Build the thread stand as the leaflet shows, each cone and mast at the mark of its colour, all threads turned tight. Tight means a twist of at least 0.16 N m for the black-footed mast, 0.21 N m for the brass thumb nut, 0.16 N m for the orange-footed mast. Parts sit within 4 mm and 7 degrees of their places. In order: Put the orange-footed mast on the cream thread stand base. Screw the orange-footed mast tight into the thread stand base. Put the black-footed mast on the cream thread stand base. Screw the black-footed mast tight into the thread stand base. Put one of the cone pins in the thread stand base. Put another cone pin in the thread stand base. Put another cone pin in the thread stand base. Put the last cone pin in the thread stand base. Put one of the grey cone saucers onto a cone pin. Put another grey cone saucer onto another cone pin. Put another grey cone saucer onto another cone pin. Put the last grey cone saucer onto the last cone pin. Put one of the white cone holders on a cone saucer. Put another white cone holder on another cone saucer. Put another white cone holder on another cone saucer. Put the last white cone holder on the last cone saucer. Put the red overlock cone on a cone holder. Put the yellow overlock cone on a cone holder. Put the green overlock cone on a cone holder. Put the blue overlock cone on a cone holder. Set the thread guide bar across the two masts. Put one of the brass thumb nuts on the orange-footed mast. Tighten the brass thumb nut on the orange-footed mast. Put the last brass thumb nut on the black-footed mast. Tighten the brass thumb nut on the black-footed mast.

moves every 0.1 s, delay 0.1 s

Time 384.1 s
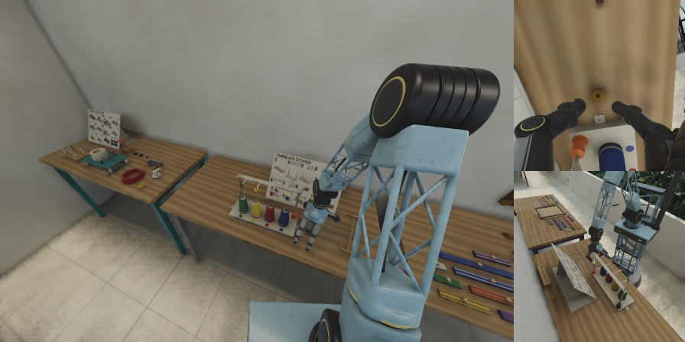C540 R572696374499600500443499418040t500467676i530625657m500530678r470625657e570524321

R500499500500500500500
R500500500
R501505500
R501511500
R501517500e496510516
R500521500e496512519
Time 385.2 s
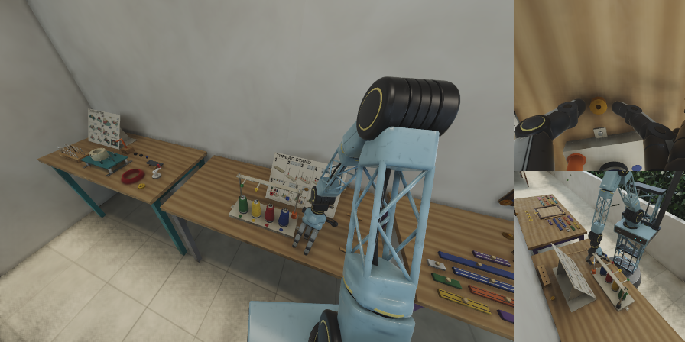C540 R572707374499600500442499418040t500467676i530625657m500530678r470625657e569530330

Rt500501500m500499500
Rt500504500m500495500
Rt500508500m500492500
Rt500510500m500490500
Rt500511500m500495500
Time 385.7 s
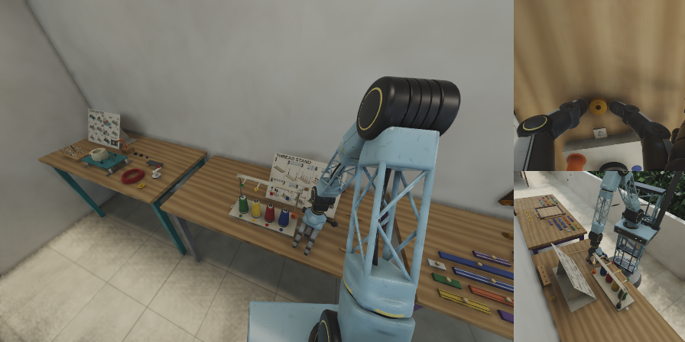C540 R572706374500600500443500418030t500471676i530625657m500524678r470625657e569530330

Rt500505500m500499500
Rt500502499i500499501m500494498r500499501
Rt500504497i500495504m500487495r500494505
Rt500507496i500493506m500482493r500493506
Rt500508497i500492506m500484494r500492506
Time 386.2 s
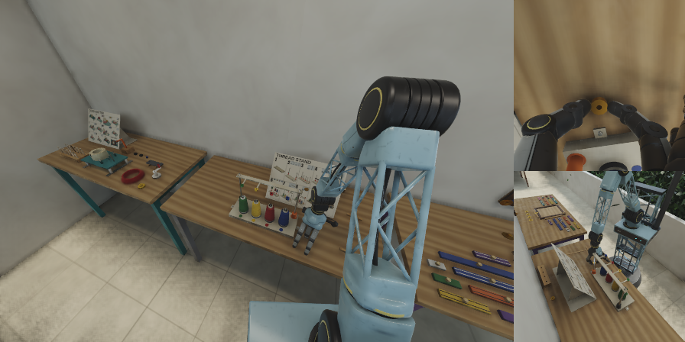C540 R572706374500600500443500418024t500475676i530622659m500522678r470622660e569530330

Rt500509497i500492506r500492506
Ri500492506m500486495r500492506
Ri500492505r500492505
Rt500511497i500492505m500484494r500492505
R500494500500499499500t500518493i500492505m500472488r500492505
